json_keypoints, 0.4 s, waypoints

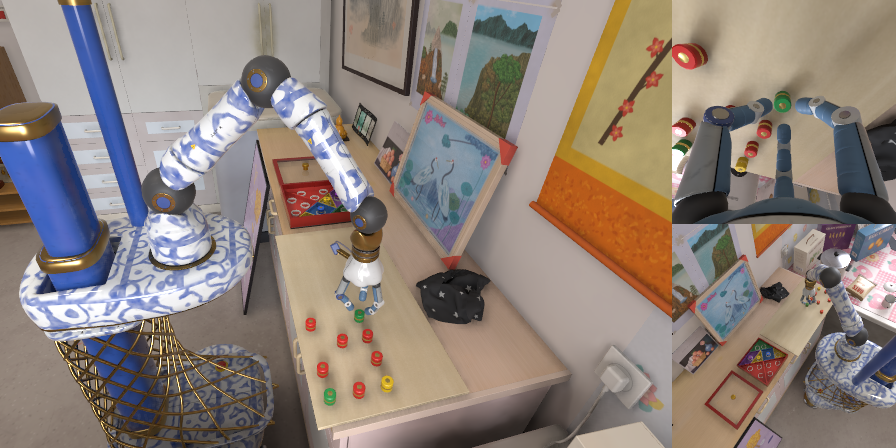R 462 -222 61, 1 0 -100, 100 1 1, 31, tips 0 -24 146, 21 12 146, -20 12 147. Base. Camera 223 -821 723, 22 79 -56, 97 -25 4
{"arm": {"points": [461.1, -222.5, 180.5, 436.7, -222.6, 60.2, 488.2, -222.1, 60.8], "thumb": [0.0, -23.8, 146.5], "index": [20.8, 11.7, 146.4], "middle": [-20.4, 11.8, 146.8]}, "base": [0.0, 0.0, 0.000]}

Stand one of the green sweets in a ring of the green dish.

{"arm": {"points": [460.4, -222.1, 155.2, 435.1, -222.4, 35.0, 486.8, -221.9, 35.3], "thumb": [0.0, -23.2, 146.4], "index": [20.9, 11.0, 146.4], "middle": [-19.8, 11.2, 146.8]}, "base": [0.2, 0.1, 0.000]}
